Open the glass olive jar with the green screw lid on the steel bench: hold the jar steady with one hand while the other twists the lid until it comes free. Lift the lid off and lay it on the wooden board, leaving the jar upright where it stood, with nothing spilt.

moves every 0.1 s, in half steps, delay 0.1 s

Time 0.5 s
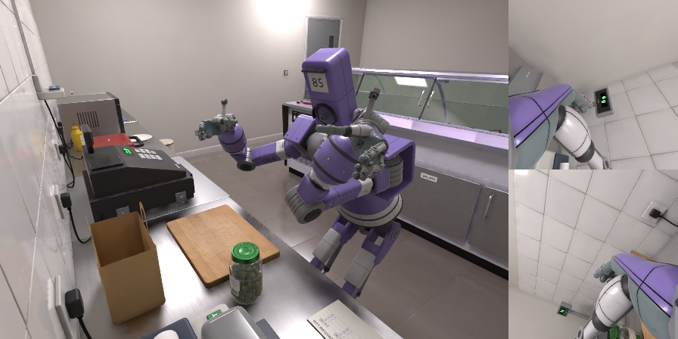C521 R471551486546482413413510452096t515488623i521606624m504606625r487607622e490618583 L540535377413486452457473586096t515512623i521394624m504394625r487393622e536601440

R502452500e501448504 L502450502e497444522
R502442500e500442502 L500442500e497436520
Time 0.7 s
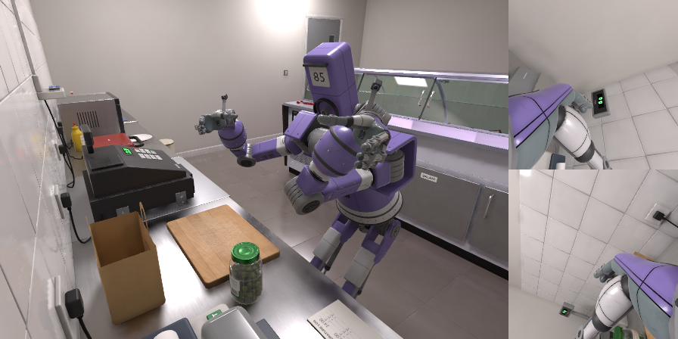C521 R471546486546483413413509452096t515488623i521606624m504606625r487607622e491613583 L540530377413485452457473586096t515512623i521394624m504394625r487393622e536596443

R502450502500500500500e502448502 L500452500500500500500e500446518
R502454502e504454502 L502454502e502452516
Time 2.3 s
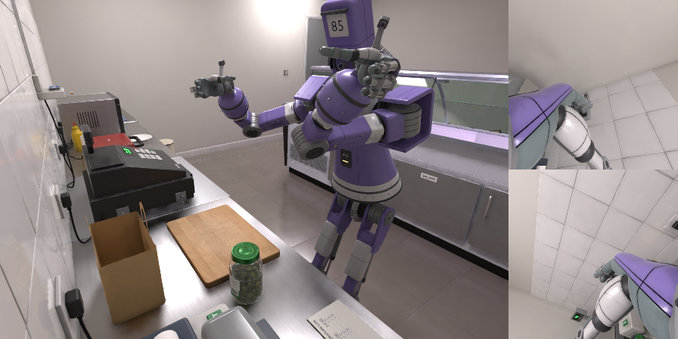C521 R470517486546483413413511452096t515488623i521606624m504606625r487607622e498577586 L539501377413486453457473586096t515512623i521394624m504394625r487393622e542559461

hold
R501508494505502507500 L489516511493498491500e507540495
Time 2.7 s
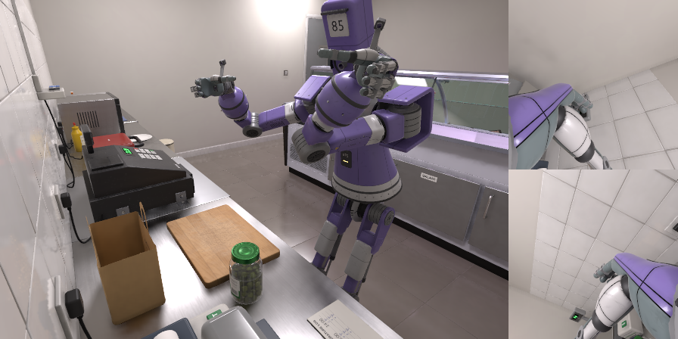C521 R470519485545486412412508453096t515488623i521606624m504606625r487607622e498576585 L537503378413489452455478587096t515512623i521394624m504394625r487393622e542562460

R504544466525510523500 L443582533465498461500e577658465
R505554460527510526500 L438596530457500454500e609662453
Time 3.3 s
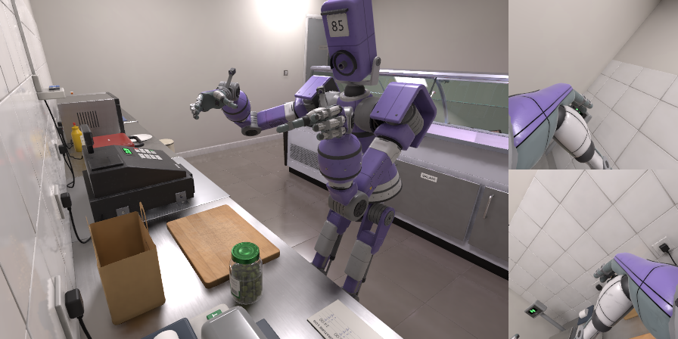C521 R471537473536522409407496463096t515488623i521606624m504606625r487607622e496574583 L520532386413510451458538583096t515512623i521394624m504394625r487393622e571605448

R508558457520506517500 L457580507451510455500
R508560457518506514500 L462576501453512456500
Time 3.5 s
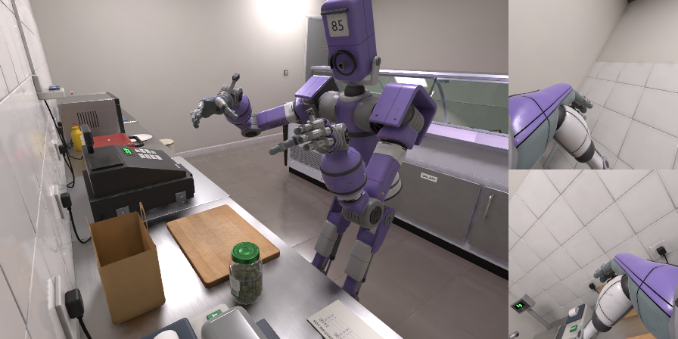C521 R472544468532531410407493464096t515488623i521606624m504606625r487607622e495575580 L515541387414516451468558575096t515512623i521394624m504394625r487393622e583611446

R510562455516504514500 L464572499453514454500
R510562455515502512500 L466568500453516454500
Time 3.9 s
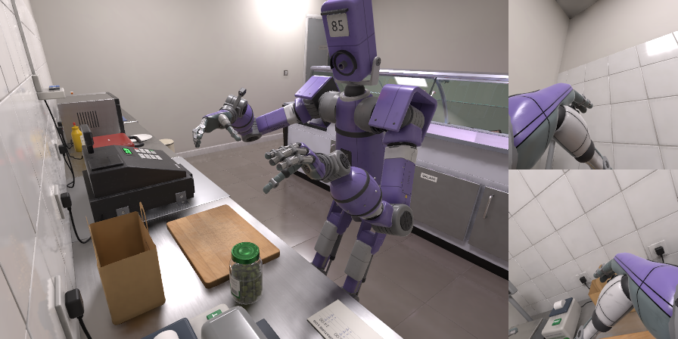C521 R474557459526544414407488466096t515488623i521606624m504606625r487607622e495579573 L507557388417529453500586552096t515512623i521394624m504394625r487393622e601614437

R512562455509502505500 L472558494460522452500
R510560455508502503500 L474554497462524451500
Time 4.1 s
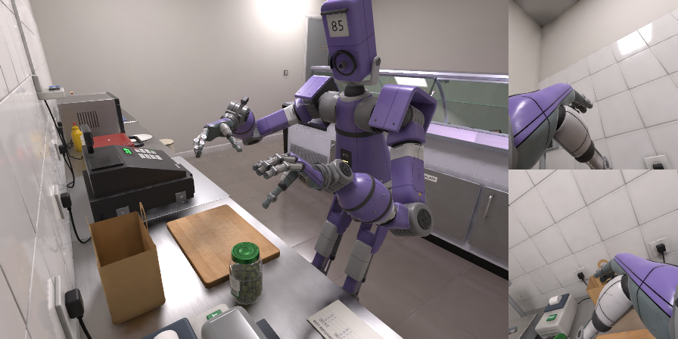C521 R475564454524548416407486466096t515488623i521606624m504606625r487607622e496582569 L504564388419536454519591537096t515512623i521394624m504394625r487393622e610610429

R510560455508500503500 L476552497464526451500
R512560455506500503500 L478548497468528450500
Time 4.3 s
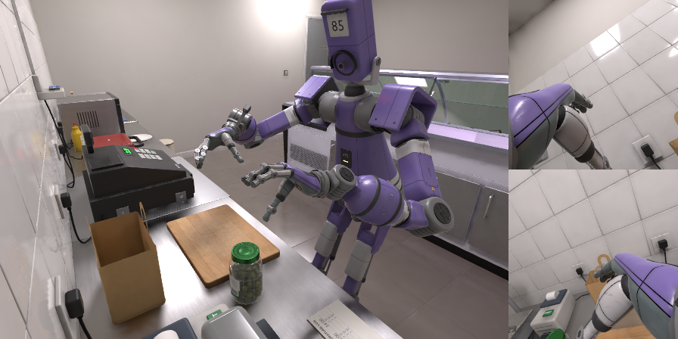C521 R476571449523550417407487466096t515488623i521606624m504606625r487607622e496585565 L501571388422545455539590522096t515512623i521394624m504394625r487393622e616602420

R512560457504500501500 L480544497472530448500
R510560457504498499500 L484540498478532449500
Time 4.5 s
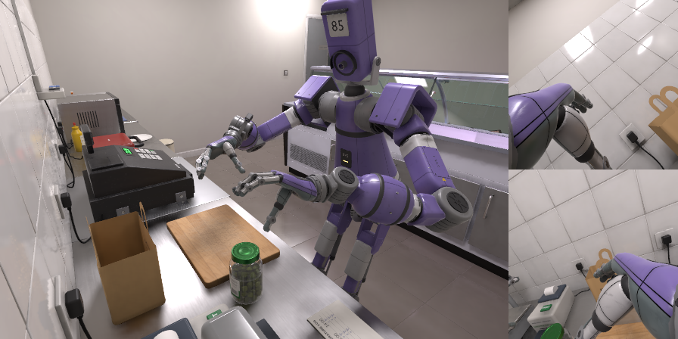C521 R477578444523552418407486465096t515488623i521606624m504606625r487607622e498587561 L499577388427554458557582506096t515512623i521394624m504394625r487393622e620592412

R509556459502498496500 L488536498484530452500e496382451
R511550463501498496500 L490528499488528454500e484392466
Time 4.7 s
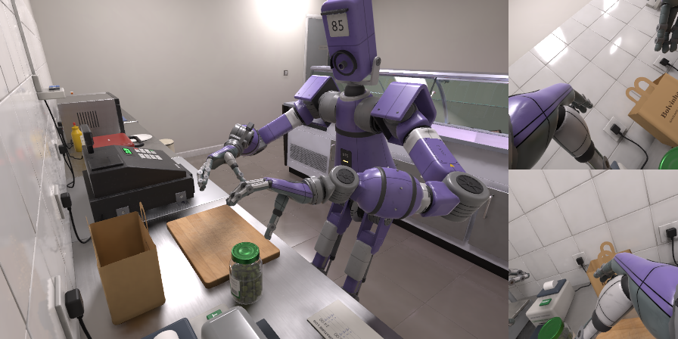C521 R478584439524553419407488464096t515488623i521606624m504606625r487607622e499590558 L497582388434564461571570494096t515512623i521394624m504394625r487393622e621579405

R511548465501498496500 L492522501493528457500e473398474
R509544465501498496500 L494516501497528457500e466410484
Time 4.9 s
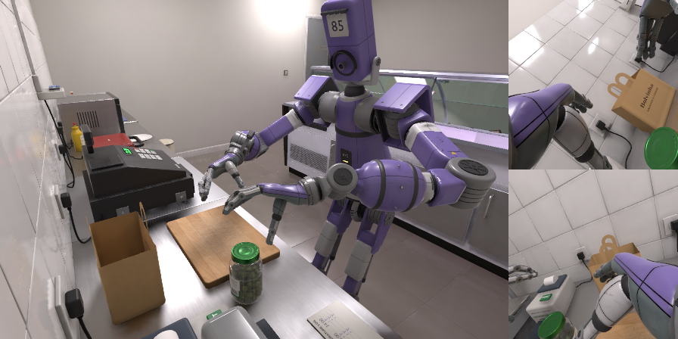C521 R480589435526553419408489463096t515488623i521606624m504606625r487607622e501592555 L496586388441573465581557483096t515512623i521394624m504394625r487393622e619568401

R508548467501498494500 L493518505501526458500e456444494
R508544467499498496500 L491514511505526458500e447470501
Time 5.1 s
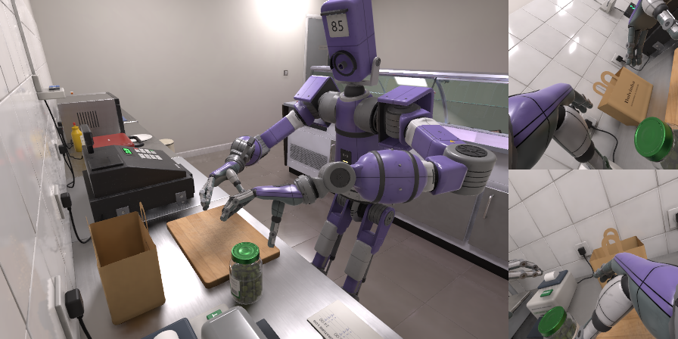C521 R481595432528553420408491462096t515488623i521606624m504606625r487607622e502594551 L496588388450581469586543475096t515512623i521394624m504394625r487393622e616559399

R511548465497498494500 L492518517510528455500
R513558459497496492500 L493518521517530450500
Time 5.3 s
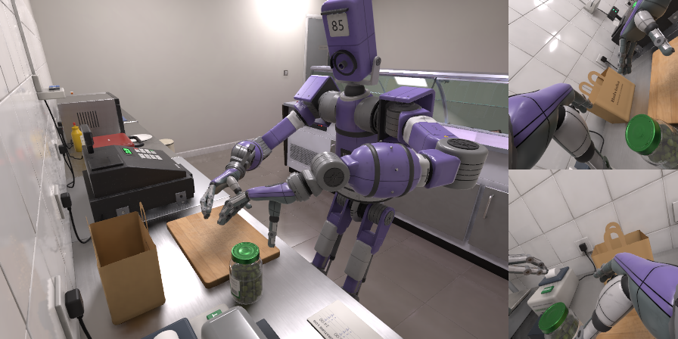C521 R482599428529552420408492462096t515488623i521606624m504606625r487607622e504595549 L496591389461589476590531468096t515512623i521394624m504394625r487393622e611555399

R511556459497496490500 L495510524520528450500
R509548465497498492500 L495506524520522456500
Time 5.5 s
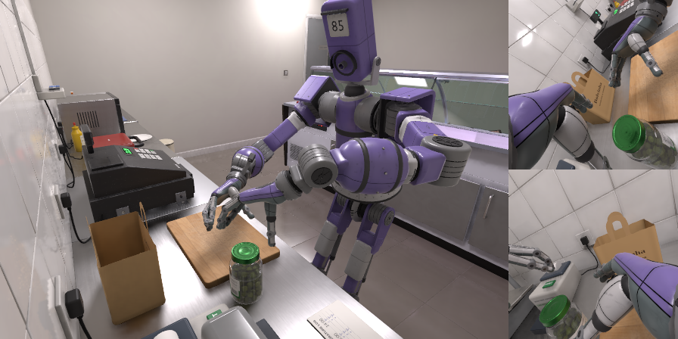C521 R483606424533550420408495460096t515488623i521606624m504606625r487607622e506597545 L496592392476596486590516459096t515512623i521394624m504394625r487393622e602554400

R508538473497498494500 L497502520518514466500
R507526481497498494500 L500502514513508475500
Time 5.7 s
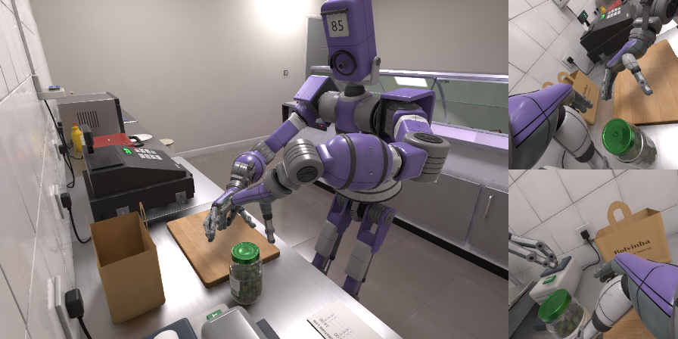C521 R484611420535548419409498459096t515488623i521606624m504606625r487607622e508598542 L496593395490599494588506453096t515512623i521394624m504394625r487393622e593552403

R504516488 L501502508508506483500
hold
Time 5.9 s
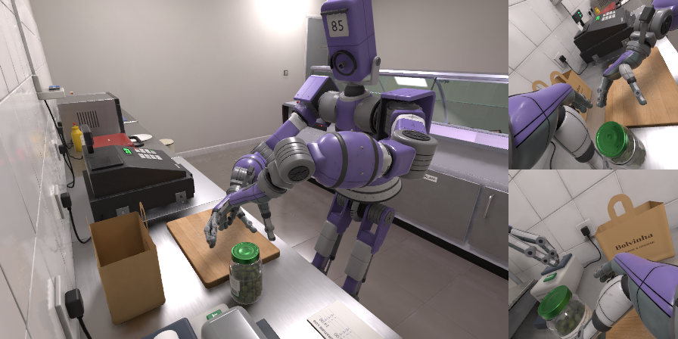C521 R485613418537546419409500459096t515488623i521606624m504606625r487607622e508599540 L496593396498600499587501451096t515512623i521394624m504394625r487393622e587551405

hold
R500500500
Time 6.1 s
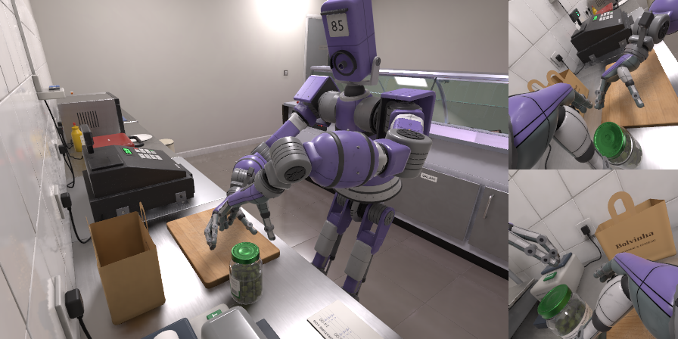C521 R485613418537546419409500459096t515488623i521606624m504606625r487607622e509599539 L496593397500600500587500450096t515512623i521394624m504394625r487393622e584551406

hold
R503508492t500505501i500495501m500495500r500495500 L498506502t500495501i500505501m500505500r500505500
R507522475 L493520507t500490501i500510501m500511500r500511500
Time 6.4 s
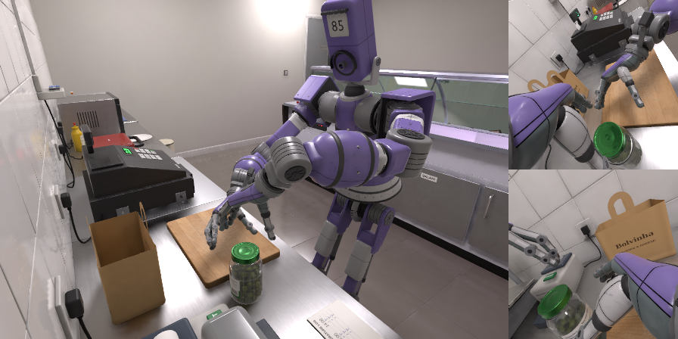C521 R485614418536546419409499459096t515488623i521606624m504606625r487607622e509599539 L496593397500600500587500450096t515512623i521394624m504394625r487393622e584551406

R516534458i500497501m501500500 L493536509t500493502i500504501m500504500r500507500
R522540442m500498500r500499500 L493548505t500479503i500511502m500507501r500505500
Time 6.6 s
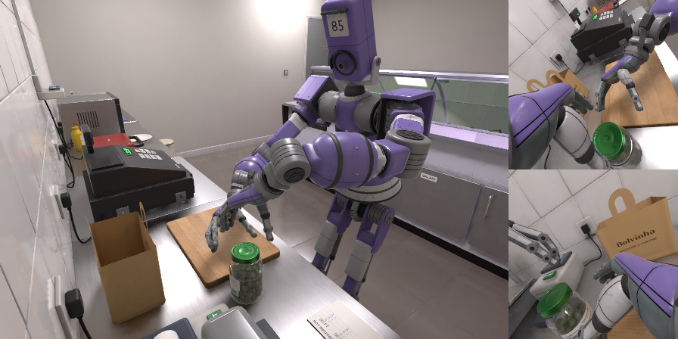C521 R486616415537546419409500459095t515492624i521601625m504602625r488602622e510599537 L496595397500600500587500450091t515506624i521401625m504399625r488399622e584552406

R526538439m500498500 L496550503t500497500i500503500m500503500
R525534443 L498546502t500489501i500507501m500504500r500502500
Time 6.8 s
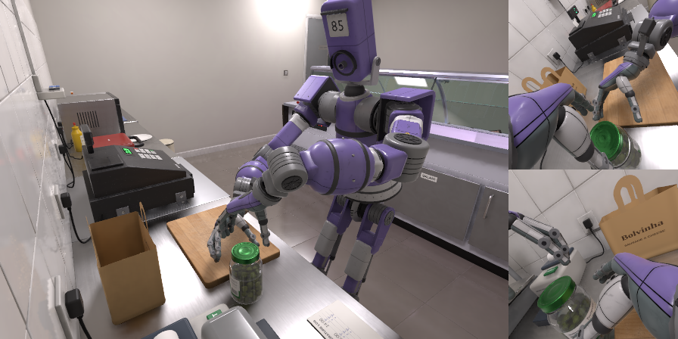C521 R488620409537546419409500458094t515493624i521601626m504603625r488602622e513599531 L495600398500600500587500450082t515500626i521404626m504402626r488402622e584554407

R520528454 L500536502t501474497i500515500m500509499e500510502
R517520464 L500528500t500506498i500498499m500500499
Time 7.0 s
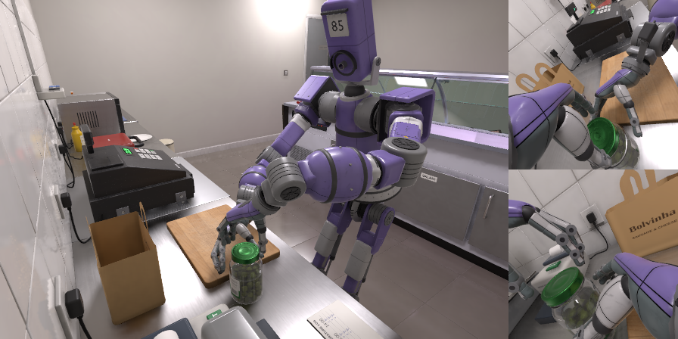C521 R491624403537546419409500458093t515493624i521601626m504601625r488602622e516599524 L495605398500600500587500450074t515495626i521408626m504405626r488404622e583557407

R511512477 L498518500t500507499i500495499m500499500r500505500
R503508490 L500518500
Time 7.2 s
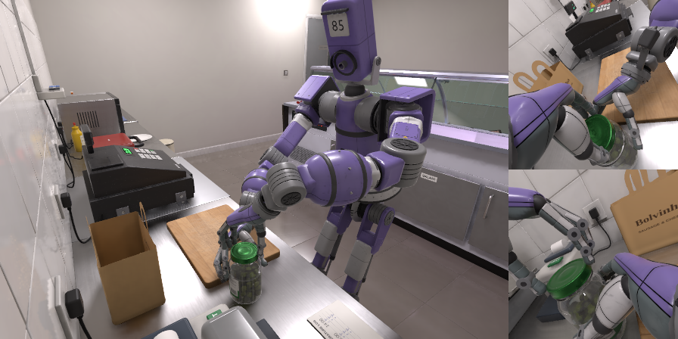C521 R493626399537546419409499458093t515493624i521601626m504601625r488602622e519597520 L495607398500600500587500450065t515490626i521410627m504408625r488404622e583557407

Lt500506499i500497499m500498500r500499500
hold
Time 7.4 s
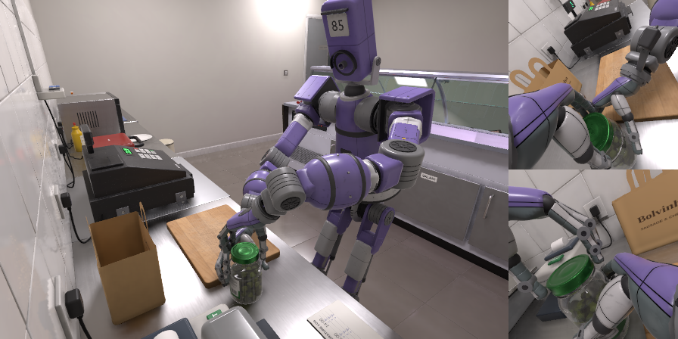C521 R493627398537546419409500459093t515493624i521601626m504601625r488602622e519597518 L494610398500600500587500450075t515496625i521407626m504407625r488408622e583558407

Lm500499500
hold
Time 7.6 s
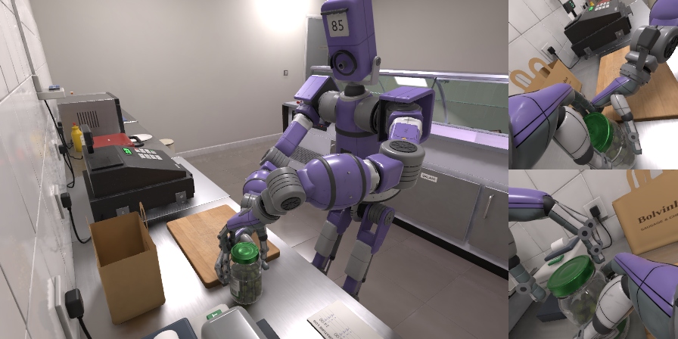C521 R493627398536546419409499459093t515493624i521601626m504601625r488602622e520597518 L495610398500600500587500450079t515500625i521405625m504405625r488406622e583558407

hold
Rt500505500i500501499m500497500r500497500 L498500502t500496500i500505500m500504500r500503500
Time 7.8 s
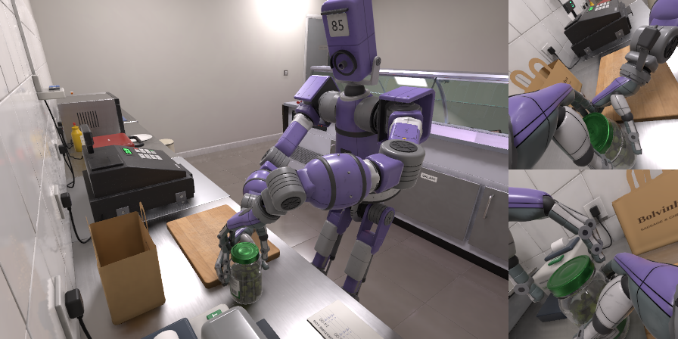C521 R493627398536546419409500459093t515493624i521601626m504601625r488602622e520597518 L495610398500600500587500450081t515501624i521405625m504405625r488405622e583558407

Rt500506500i500501500m500495500r500495500 L496502501t500495500i500506500m500505500r500505500
Rt500506500m500495500r500495500 L496502501t500495500i500506500m500505500r500505500
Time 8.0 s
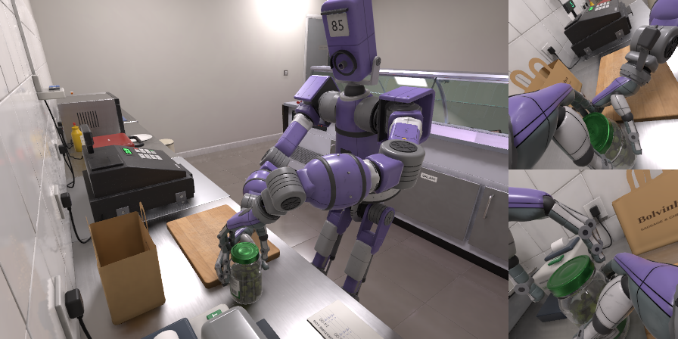C521 R493627398536546419409499459091t515494624i521601626m504600625r488601622e520597518 L494610398500600500587500450079t515500624i521406625m504406625r488406622e583558407

Rt500506500m500495500r500495500 Lt500495500i500506500m500505500r500505500
Rt500506500m499500500r500495500 Lt500495500i500506500m500505500r500505500
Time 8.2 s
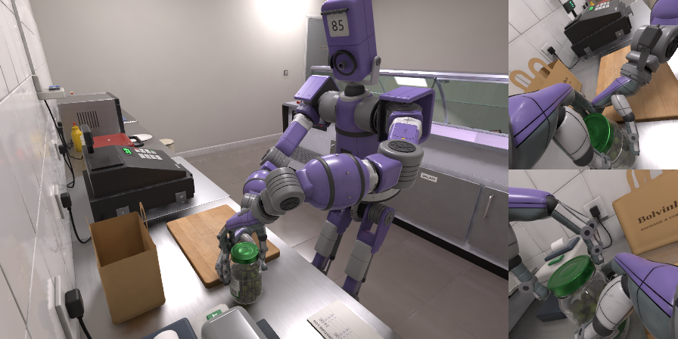C521 R493627398536546419409499459085t515499624i521603625m504597625r488597622e520597518 L494610399500600500587500450071t515496624i521411625m504410625r488409622e583558408

Rt500509501i500496501m500498500r500498500 L500498500500498500500t500499500i500506500m500505500r500505500
Rt501527499i499485503m500492500 Lt500491500m500502500r500506500
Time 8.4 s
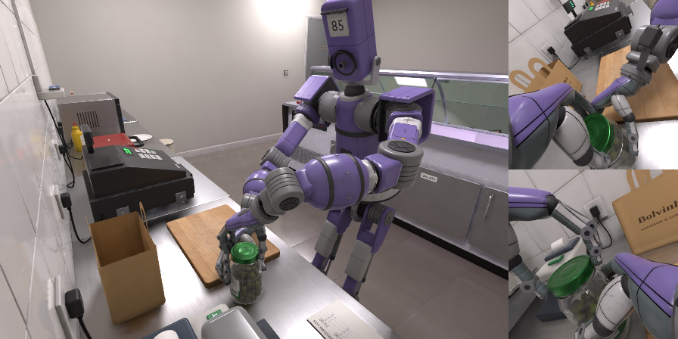C521 R493627398536546419409499459083t515501624i521602625m504596625r488594622e520597518 L494610399500600500587500450067t515495624i521414625m504412625r488413622e583558408

Rt503545493i499475503m500485499r500495500 Lt501471497i499515499m500507499
Rt503550490i499474503m500483499r500492500 Lt504454490i499524497m500512498
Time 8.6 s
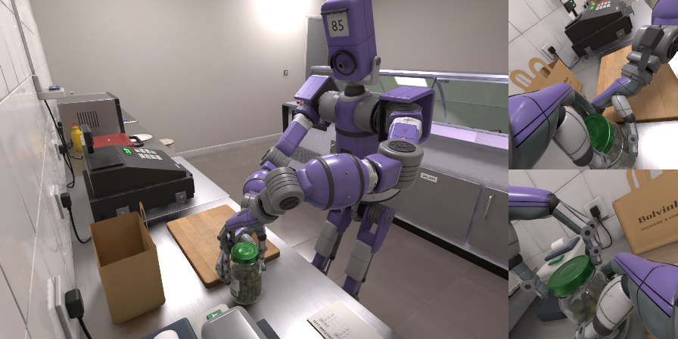C521 R493627398536546419409499459080t515503624i521599626m504596625r488594622e520597518 L494610399500600500587500451066t515495624i521415625m504413625r488416622e583558408

Rt503550488i500475501m500481498r500491500 Lt504451487i499528495m500515497r500507499
Ri500475501r500491500 L500500502500494500500t504451486i499530495m501518497
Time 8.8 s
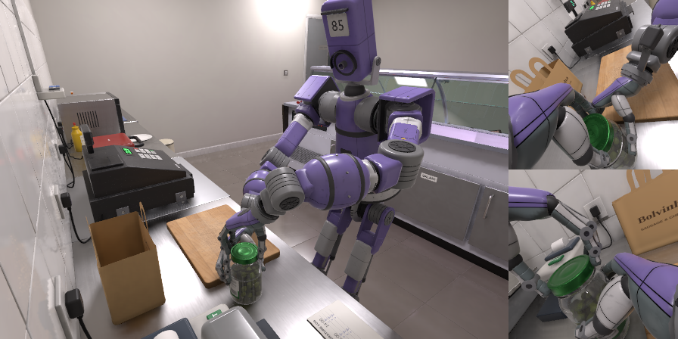C521 R493627398536546419409499459077t515504625i520597627m504595625r487593621e519597518 L494610399500600500587500451063t515492624i521415625m504413625r488417622e583558408

Rt503551488r500493500 L500500502500486500500r500508499
Ri500478501r501494500 L500500500500478500500t505451485
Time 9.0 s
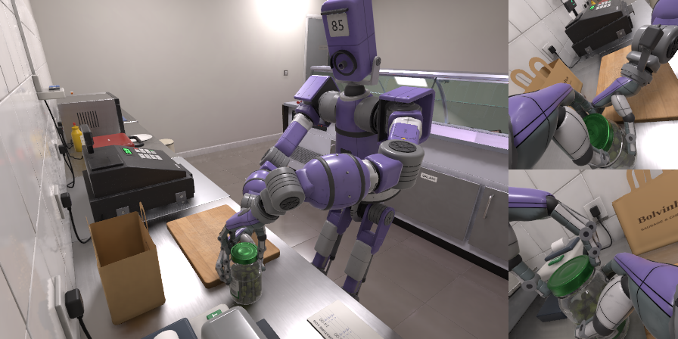C521 R493627398537546419409499458076t515504625i520595627m504595625r487592621e519597518 L494610399500600500588500452062t514491625i521416625m504413625r487418621e583558407

L498500500502468500500t507451485m500517497
L498500498500454500500
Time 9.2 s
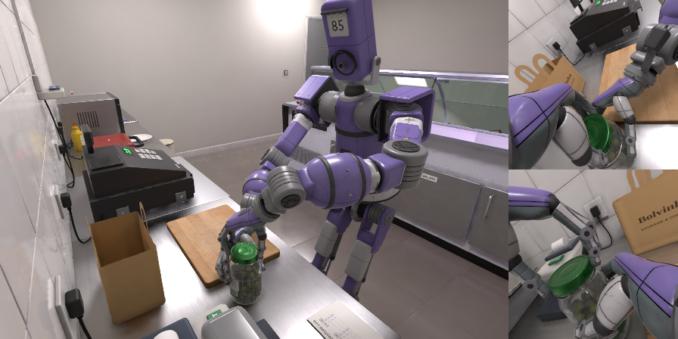C521 R493627398537546419409499458076t515504625i520595627m504595625r487592621e519597518 L494610399500600500591500459062t511492624i522417625m505413625r487418621e585558406

L497500496500440500500t513450485
Rr500491501 L497500496500426502500
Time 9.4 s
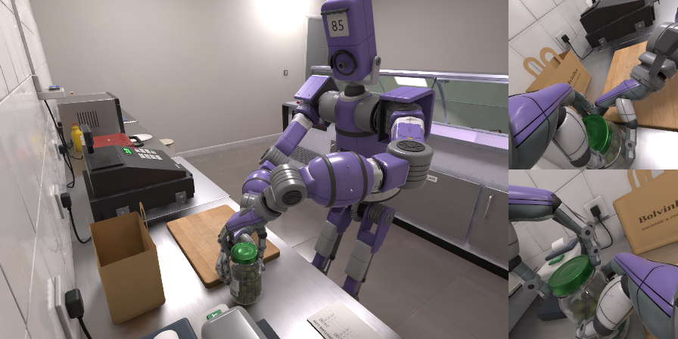C521 R493627398538546420409500458076t515504625i521595626m504595625r488593621e519597518 L494610399501600500596499472061t507492624i523418625m505413625r487418621e588557405

L497500494498420502500t518449485i496524495e513468492
L497500492498416500500t519449485m498517497
